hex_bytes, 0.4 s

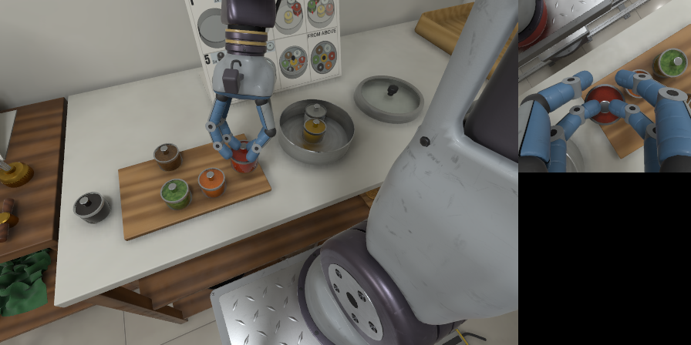R -31 327 279, -8 90 -43, -99 -1 15, 23, tips 18 -20 147, 18 19 147, -18 12 144, -18 -12 144. Camera 472, 0 82 57, 100 0 0

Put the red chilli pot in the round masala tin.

5064C668C800800800D16800800800800800800800800800800800800
